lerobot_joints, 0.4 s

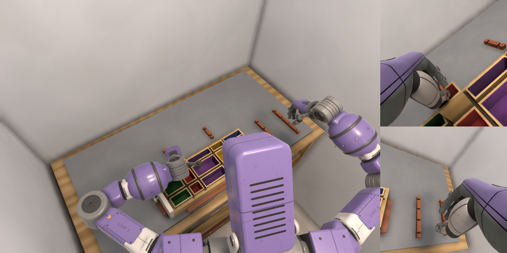R joints 127 63 -77 100 75 -79 36, 572 -299 265, 0 0 -100, 100 0 0, 16, tips 14 34 124, 21 67 125, 4 62 125, -10 40 66. L joints 110 61 -86 131 42 -81 90, 500 183 119, 11 -9 -99, -96 -25 -9, 0, tips 17 -45 121, 21 -60 124, 4 -55 122, -10 -40 66. Torso joints 392. Base. Camera -24 179 1104, 58 -5 -81, -8 -100 0
{"right_j1.pos": 126.8, "right_j2.pos": 63.4, "right_j3.pos": -76.7, "right_j4.pos": 99.9, "right_j5.pos": 74.9, "right_j6.pos": -79.1, "right_j7.pos": 36.2, "right_grip.pos": 17, "right_thumb_x.pos": 13.6, "right_thumb_y.pos": 33.5, "right_thumb_z.pos": 124.4, "right_index_x.pos": 20.9, "right_index_y.pos": 66.9, "right_index_z.pos": 125.3, "right_middle_x.pos": 4.1, "right_middle_y.pos": 62.2, "right_middle_z.pos": 125.5, "right_ring_x.pos": -10.1, "right_ring_y.pos": 40.1, "right_ring_z.pos": 66.3, "left_j1.pos": 109.9, "left_j2.pos": 60.5, "left_j3.pos": -86.5, "left_j4.pos": 131.0, "left_j5.pos": 41.7, "left_j6.pos": -81.0, "left_j7.pos": 90.4, "left_grip.pos": 0, "left_thumb_x.pos": 17.3, "left_thumb_y.pos": -44.7, "left_thumb_z.pos": 121.0, "left_index_x.pos": 21.4, "left_index_y.pos": -59.7, "left_index_z.pos": 124.3, "left_middle_x.pos": 3.6, "left_middle_y.pos": -55.5, "left_middle_z.pos": 122.3, "left_ring_x.pos": -10.0, "left_ring_y.pos": -40.3, "left_ring_z.pos": 66.2, "t1.pos": 392.0, "forward.pos": 0.0, "left.pos": 0.0, "turn_left.pos": 0.0}

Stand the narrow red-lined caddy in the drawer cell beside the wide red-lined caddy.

{"right_j1.pos": 126.8, "right_j2.pos": 63.4, "right_j3.pos": -76.7, "right_j4.pos": 99.9, "right_j5.pos": 74.9, "right_j6.pos": -79.1, "right_j7.pos": 36.2, "right_grip.pos": 16, "right_thumb_x.pos": 14.0, "right_thumb_y.pos": 34.0, "right_thumb_z.pos": 124.3, "right_index_x.pos": 20.9, "right_index_y.pos": 66.8, "right_index_z.pos": 125.3, "right_middle_x.pos": 4.1, "right_middle_y.pos": 62.2, "right_middle_z.pos": 124.7, "right_ring_x.pos": -10.1, "right_ring_y.pos": 40.1, "right_ring_z.pos": 66.3, "left_j1.pos": 108.8, "left_j2.pos": 59.9, "left_j3.pos": -87.6, "left_j4.pos": 131.7, "left_j5.pos": 37.9, "left_j6.pos": -82.3, "left_j7.pos": 91.3, "left_grip.pos": 0, "left_thumb_x.pos": 18.5, "left_thumb_y.pos": -59.8, "left_thumb_z.pos": 113.6, "left_index_x.pos": 20.9, "left_index_y.pos": -52.0, "left_index_z.pos": 121.6, "left_middle_x.pos": 4.1, "left_middle_y.pos": -49.3, "left_middle_z.pos": 119.1, "left_ring_x.pos": -10.0, "left_ring_y.pos": -40.3, "left_ring_z.pos": 66.8, "t1.pos": 392.0, "forward.pos": 0.1, "left.pos": 0.0, "turn_left.pos": 0.0}
